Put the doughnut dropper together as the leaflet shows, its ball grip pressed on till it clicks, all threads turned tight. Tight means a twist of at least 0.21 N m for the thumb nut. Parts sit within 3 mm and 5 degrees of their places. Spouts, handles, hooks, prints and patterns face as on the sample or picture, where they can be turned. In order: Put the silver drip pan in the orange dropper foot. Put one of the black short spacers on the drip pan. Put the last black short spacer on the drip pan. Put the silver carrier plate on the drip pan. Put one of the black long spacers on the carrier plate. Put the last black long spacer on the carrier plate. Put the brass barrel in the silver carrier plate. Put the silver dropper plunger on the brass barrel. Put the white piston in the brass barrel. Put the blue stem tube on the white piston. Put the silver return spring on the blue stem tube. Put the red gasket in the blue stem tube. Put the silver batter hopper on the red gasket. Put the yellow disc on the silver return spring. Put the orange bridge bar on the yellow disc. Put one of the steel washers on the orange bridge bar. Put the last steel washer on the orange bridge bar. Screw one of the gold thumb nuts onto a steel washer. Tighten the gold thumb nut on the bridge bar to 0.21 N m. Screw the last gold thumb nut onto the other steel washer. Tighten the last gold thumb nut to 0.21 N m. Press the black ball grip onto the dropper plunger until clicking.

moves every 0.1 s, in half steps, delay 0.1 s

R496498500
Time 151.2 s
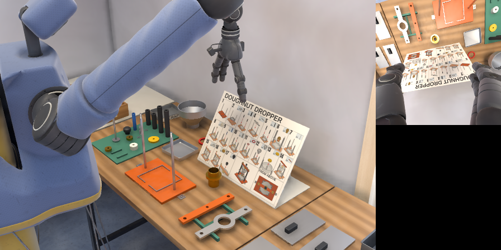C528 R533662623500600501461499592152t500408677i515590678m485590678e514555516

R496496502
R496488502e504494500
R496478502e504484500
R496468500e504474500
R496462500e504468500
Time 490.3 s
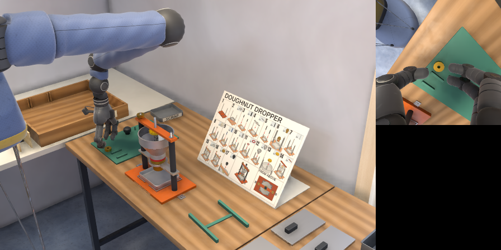C528 R409744672500600500525500597039t500468659i515530660m485530660e479604611

R498498500500500500500
hold
hold
hold
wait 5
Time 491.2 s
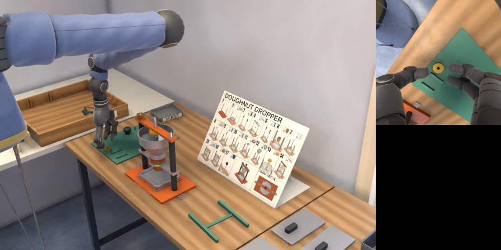C528 R409744672500600500524500597039t500468659i515530660m485530660e479605611

R500508498
R502518498
R502532496
R500538498
R498534498e494522500
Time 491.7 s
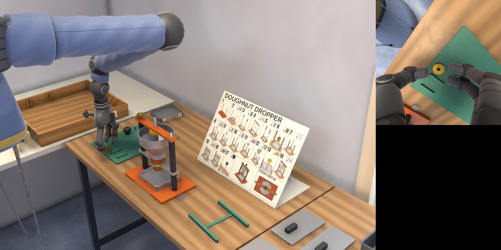C528 R410748672500600500524500597039t500468659i515530660m485530660e479608611

R498522498
hold
R498500500
hold
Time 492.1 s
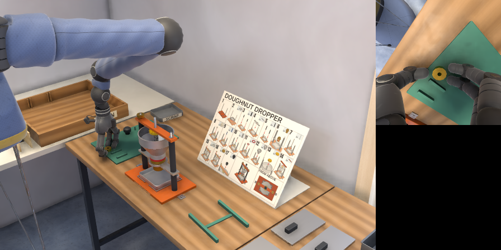C528 R410754671500600500524500597039t500468659i515530660m485530660e477611611

R498498500
Rt500504500i500496500m500495500
Rt500505500i500495500
Rm500495500
Rt500503500i500495500m500495500
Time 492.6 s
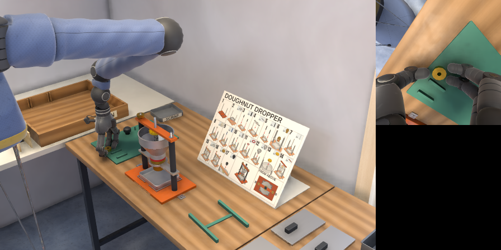C528 R410754672500600500524500597033t500471659i515527660m485527660e478611611

Rt500503500i500495500m500495500
Rm500495500
Rt500503500i500495501m500495500
Rt500504500i500495501m500495500
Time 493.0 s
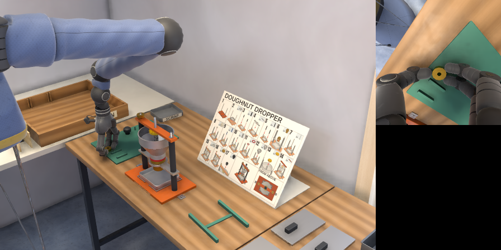C528 R410754672500600500524500597024t500475659i515522660m485521660e478611611

Rt500499500i500499500m500495500
Rt500501499i500499499m500499499
Rt500504497i500497497m500497498
Rt500507496i500495497m500497497
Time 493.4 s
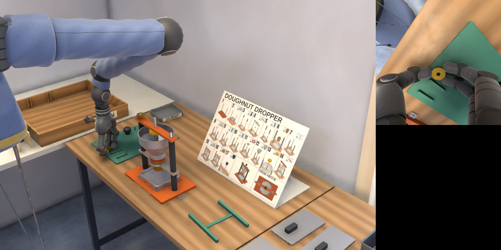C528 R410754672500600500524500597021t500475659i515520661m485518661e478611611

Rt500506497i500496498
Rt500506498i500495498m500495498
hold
hold
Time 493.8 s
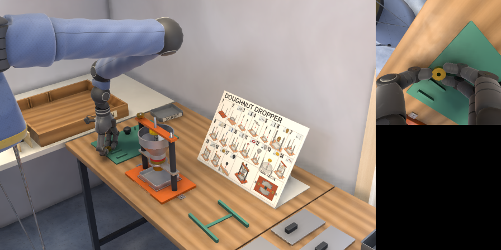C528 R410754672500600500524500597019t500477658i515519660m485518660e478611611

hold
hold
R498496500
R498486500
R498474498
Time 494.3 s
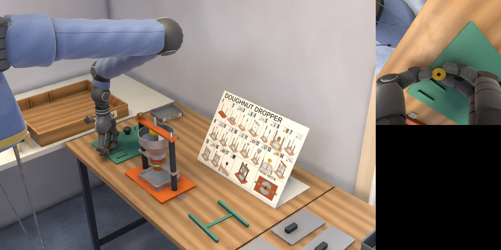C528 R410754672500600500524500597018t500477658i515519659m485517660e478611611

R500456494500494500500
R503442490500488500500e516456493
R509440482500480500500e519448489
R513444471498472500500t500506497i500494498e523448483
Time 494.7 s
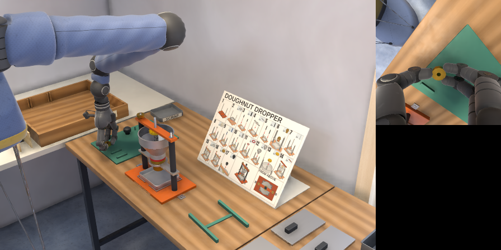C528 R410745670500600500520500598018t500477658i515519659m485517660e480605610

R518450465498466500500t500507497m500494497e525448479
R520454463500464500500t500508497i500493498m500493497
R520458463500464500500
R518458463498462500500
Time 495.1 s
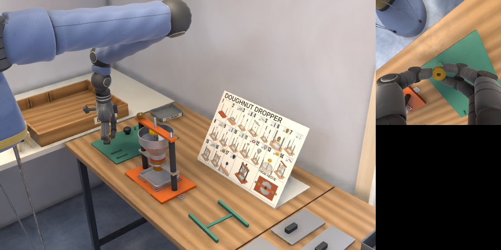C528 R414735664500600501497499600018t500478658i515518660m485517660e485593605

R516460463498462500500
R518460465498462498500
R520462463498462500500e519456473
R520460463500464500500e520454467
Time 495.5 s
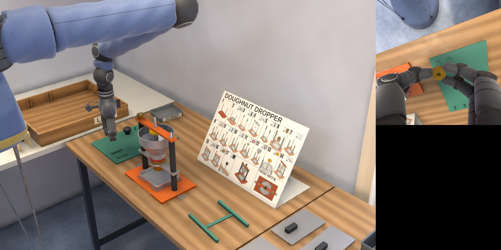C528 R419726656500600500469500595017t500478658i515518660m485517660e490584599

R520460463500464500500e520458465
R520462463498462500500e518458467
R520458465498462500500
R518462463498462500500
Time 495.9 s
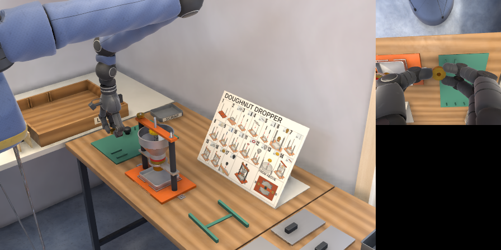C528 R424718648500600501444500583017t500478658i515518660m485517660e494574592

R518462463500464500500
R520460463500464500500
R520460463498462500500
R520460465498462498500e512458461
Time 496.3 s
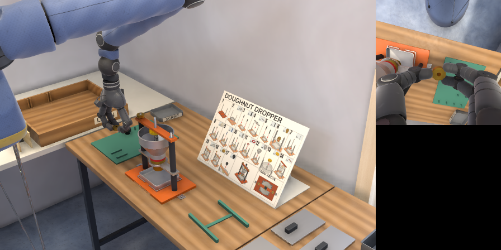C528 R428710640500600501423499564017t500478658i515518660m485517660e498565583

R520462465500462498500e512458457
R518462467498462500500e514462453
R522462469498464500500e514464451
R524464469498464500500e512466451
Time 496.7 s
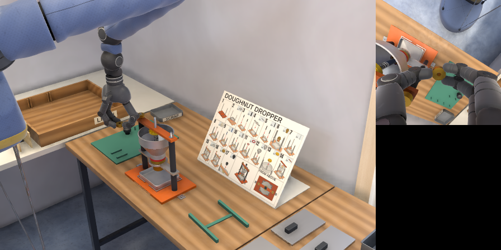C528 R433702632500600500408500540017t500478658i515518660m485517660e501556575

R527466471500462500500e511468447
R527468475500462500500
R529468476498464500500
R531468476498464498500
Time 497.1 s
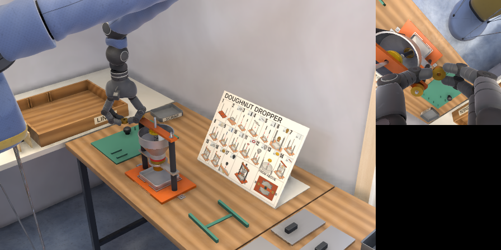C528 R439695626500600501401500513017t500478658i515518660m485517660e503549564

R529470476500462500500e511486445
R529470476500462500500i500493496e521510433
R531472474500462500500e519514433
R533476474500462500500e513500437
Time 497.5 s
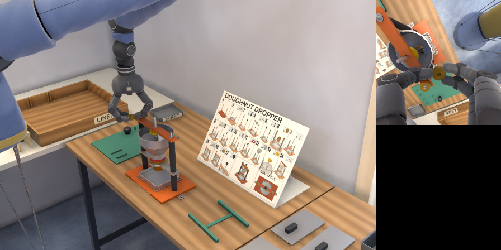C528 R446689621500600500401500485017t500478658i515518660m485517660e506546552

R535476476500464498500
R535480474498464498500
R537486474498462500500e509506441
R539492474500462500500e518534425
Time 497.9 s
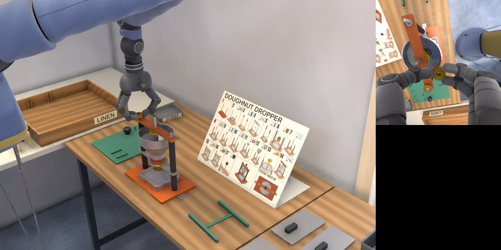C528 R454685615500600500409500458017t500478658i515518660m485517660e507544540

R539498474500462500500e516536431
R541502472500462498500
R539506476500464498500
R537510480500464500500
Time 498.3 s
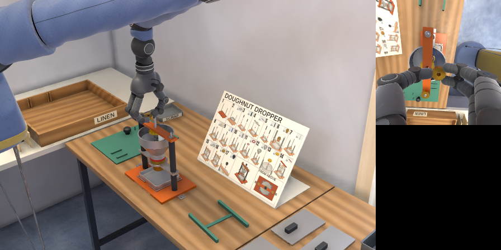C528 R463685609500600500425500434017t500478658i515518660m485517660e510549527

R539514480500462500500
R539514480500464498500e506528456
R535512482500468498500e508542456
R527510485500474498500
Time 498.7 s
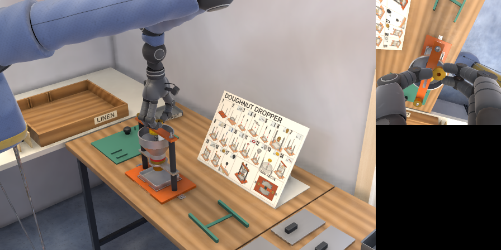C528 R472688604500600500445500416017t500478658i515518660m485517660e511552518

R519508489500482500500
R508502496500488500500
R502500498
R498498500500498498500
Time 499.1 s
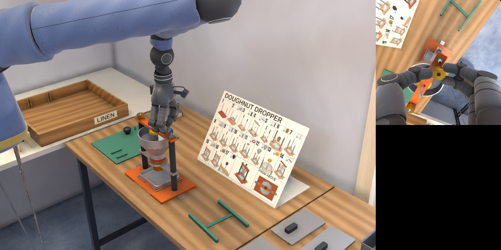C528 R477690602500600500458500409017t500478658i515518660m485517660e512556513

hold
hold
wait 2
R496496500
R494496500
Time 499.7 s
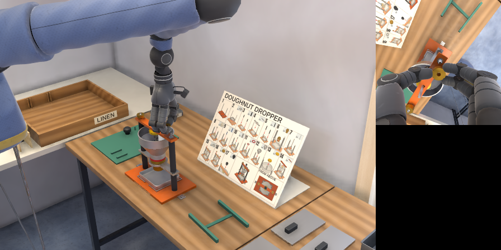C528 R477690602500600500459500409017t500478658i515518660m485517660e512557513

hold
R496496500
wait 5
R504498496
R512500491
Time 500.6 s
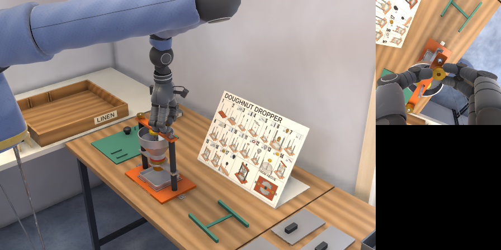C528 R477690602500600500459500409017t500478658i515518660m485517660e512556513

R517504489500500502500
R515508489
R508510494
R500510500
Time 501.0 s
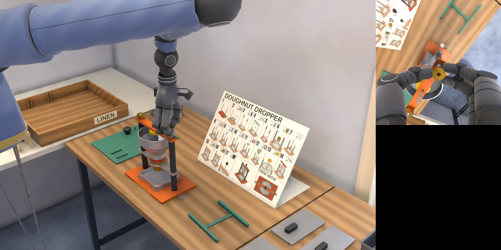C528 R481692599499600500459500409017t500478658i515518660m485517660e512558509

R496508502
R496508500
R496508500
R498508500
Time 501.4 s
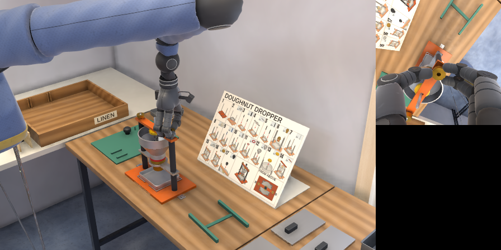C528 R481694599499600500459500409017t500478658i515518659m485517660e512560509

hold
hold
R496498500
hold
R496498500500504500500
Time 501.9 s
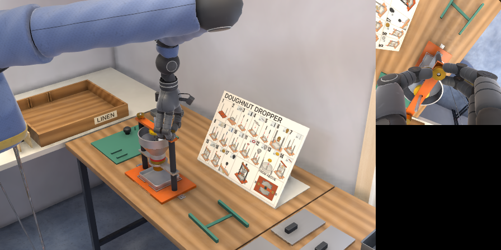C528 R481696599499600500459500409017t500478658i515518659m485517660e512560510

R496498500500524500500
R496498500500548500500e500506496
R498498500500572498500
R498498500498588498500
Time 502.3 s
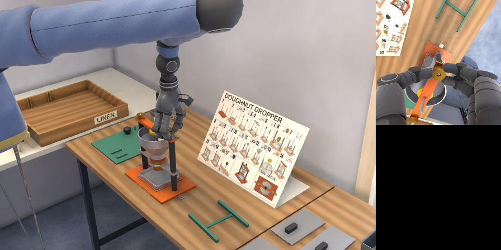C528 R481696599499600500444500417017t500478658i515518659m485517660e512561509

R496498500498596500500e502514494
R496498500500596500500
R496498498500596500500e501514486
R496498498500598500500
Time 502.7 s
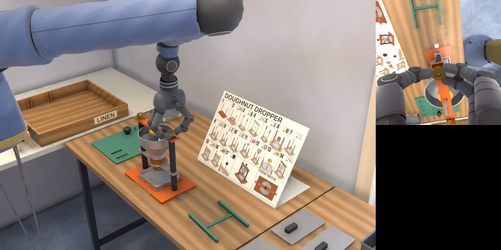C528 R481696599500600500404500471017t500478658i515518659m485517660e513563508

R496498500498598500500e502512492
R496498498498596500500
R496498500500596500500e500512492
R496498500500596498500
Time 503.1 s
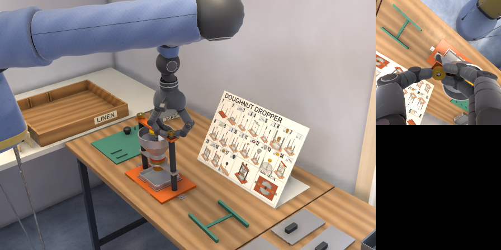C528 R481696599499600500409499541017t500478658i515518659m485517660e513566507

R496498498500596498500
R494498498500596500500e500514492
R494498500500596500500
R494498500500596500500e500512494
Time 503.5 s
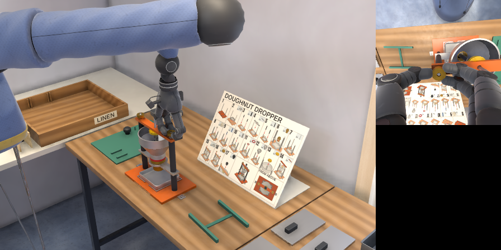C528 R481696599500600500458500591017t500478658i515518659m485517660e513568506

R494498500500596500500
R494498500500596500500e500512494
R494498500500598500500
R494498500500590500500
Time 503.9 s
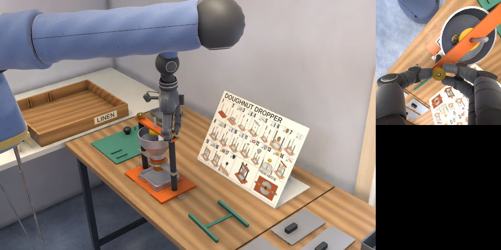C528 R481696599500600500527500596017t500478658i515518659m485517660e513570506

R494498500500574500500e500510494
R494498500500552500500
R494498500500526500500
hold
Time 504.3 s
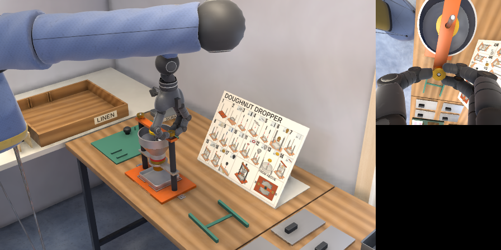C528 R481696599499600500574500568017t500478658i515518659m485517660e513571505

hold
R496498500t500506497i500495498m500495498
R496498500500494500500t500502499i500498499m500498499
R496498500500474500500t500499500i500501500m500501500
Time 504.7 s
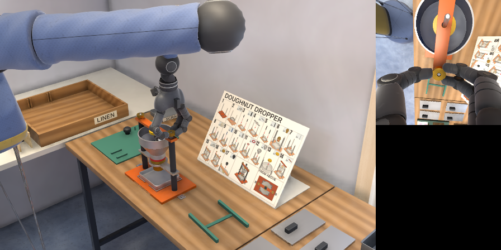C528 R481696599499600500576500565017t500478658i515518659m485517660e513572505

R496498500500448500500t500498500i500502500m500502500
R496498500500424498500t500497500i500503500m500503500e500492500
R498498500500410498500t500496500i500503500m500504500
R498498500500402500500t500497500i500503500e500490498
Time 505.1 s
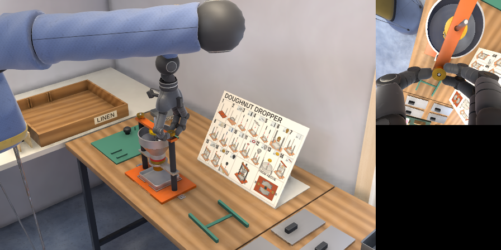C528 R481696599499600500550500587022t500476659i515520660m485520660e513571505

R498496500500400500500t500499500
R498496500502402500500i500502500m500503500e498492496
R498498500500402500500m500502500
R498496500500402500500e500492498
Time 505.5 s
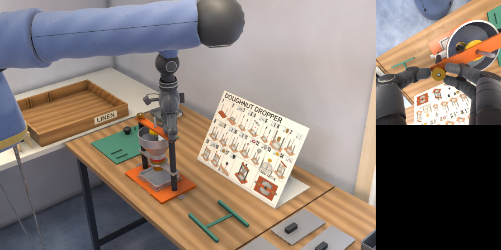C528 R481696599499600500479500598027t500473658i515523660m485523660e513568506

R498496502500402500500i500501500
R498498502500402500500e500490500
R496498500500402500500
R496496500502402500500e498490496
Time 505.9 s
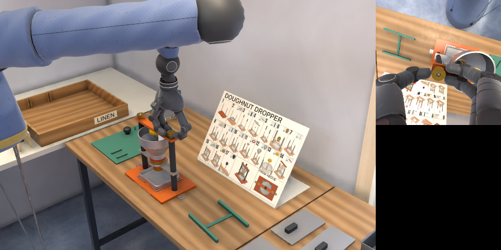C528 R481696599499600500420500559028t500473658i515524660m485524660e513566507

R496496500502400500500
R498496502500400500500
R498496502500402500500e498490506
R496498502500402500500
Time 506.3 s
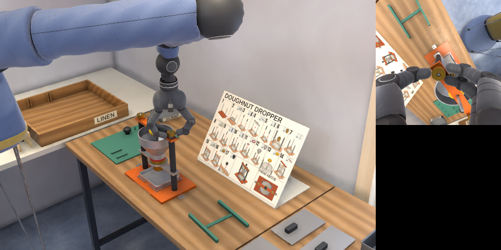C528 R481696599499600500401499490028t500473658i515524660m485524660e513564508

R496498500502402500500
R496496500502402500500e498492498
R496496500500402500500
R496496500500402500500e498488506
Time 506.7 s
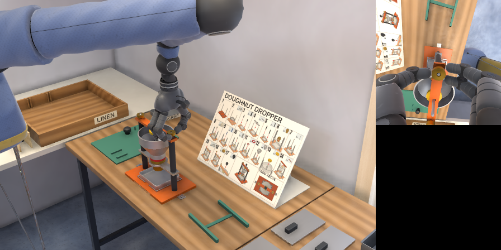C528 R481696599499600500432499426028t500473658i515524660m485524660e512562509

R496498500500402500500
R496496500502402500500e498490498
R496496500502402500500
R496496500502402500500e498488498
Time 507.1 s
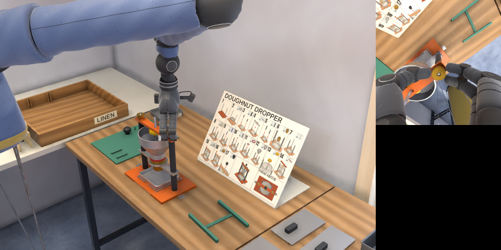C528 R481696599499600500499500400028t500473658i515524660m485524660e512559511

R496498500500402500500
R496498498500400500500
R496498498500402500500e498490502
R496496498502402500500
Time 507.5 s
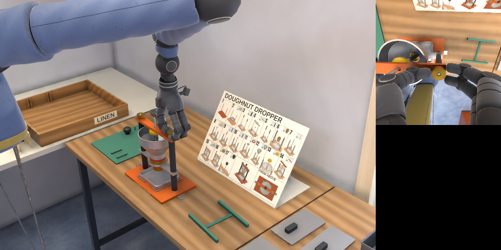C528 R481696599499600500566500425028t500473658i515524660m485524660e512556512

R496496500502402500500
R496498498500408500500
R496496500500424500500e505538484
R496496500500448500500e508558470
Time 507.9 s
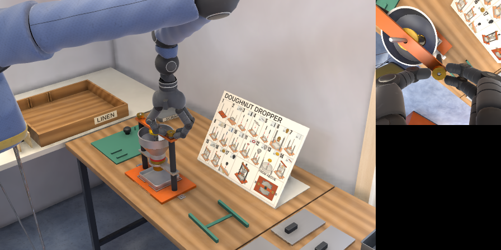C528 R481696599499600500599501486028t500473658i515524660m485524660e511554512

R498498498500474500500
hold
hold
hold
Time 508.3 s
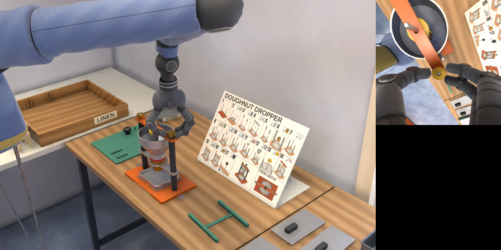C528 R481695599499600500599501511028t500473658i515524660m485524660e512561509

R496498500t500506500i500495500m500495500
R498498500500502500500
Rm500495500
R498498500500506500500t500498500i500495500m500495500
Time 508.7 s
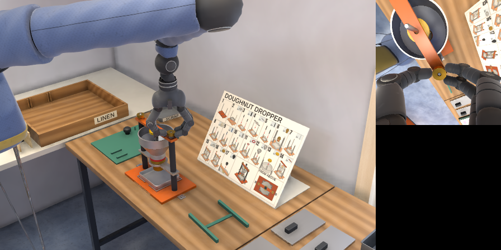C528 R481695599499600500599501510022t500477659i515521660m485521660e512561509

R498498500500526500500i500500501m500495500
R496498500500550500500t500501499i500499499m500499499
R496498500500574498500t500506497i500498498m500498498
R496498500500590498500t500509496i500495497m500496497e502514492
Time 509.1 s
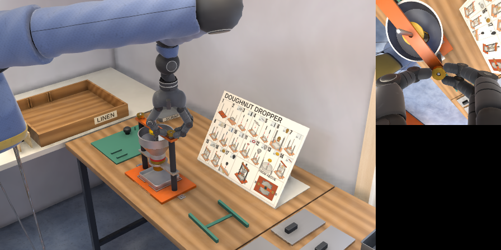C528 R481696599499600500600501491021t500476659i515520660m485518661e512562509

R496498500500596500500i500494497m500495497
R496496502500598500500t500508497i500493498m500494498
R498496500500600500500e500512492
R498496500500600500500m500494498
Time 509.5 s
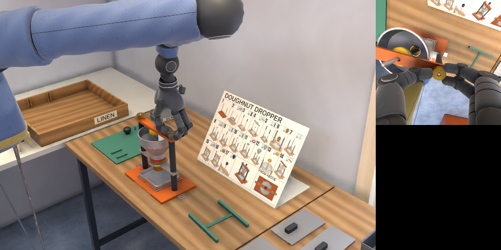C528 R481696599499600500571500430018t500478658i515519659m485518659e513565508

R498496500498598500500m500494497
R498498500498598500500t500508496e502512494
R498498500500598500500
R498496500500598498500
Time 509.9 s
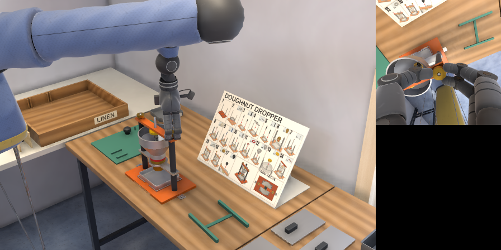C528 R481696599499600500506500400017t500478658i515518660m485518660e513567507

R496496498500598500500e499512490
R496498500500600500500
R496498500500600500500
R496496498498598500500e501512490
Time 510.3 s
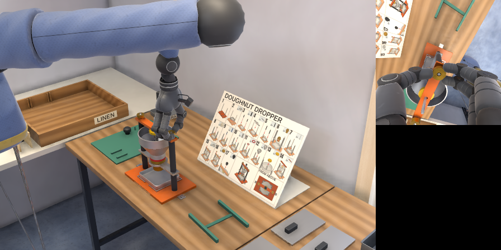C528 R481696599499600500438500422017t500478658i515518660m485517660e513569506

R496496498498598500500
R496498500500598498500e500508494
R496498498500598498500
R496496498500598500500
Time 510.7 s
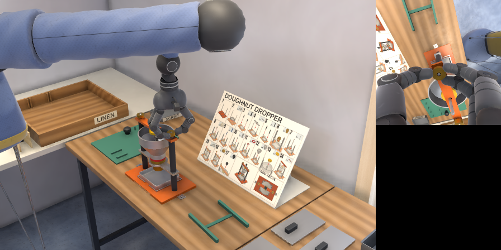C528 R481696599499600500401499483017t500478658i515518660m485517660e513571505

R496498500500600500500e500514492
R494498500500600500500
R494496500500598500500e500506492
R494496500498598500500
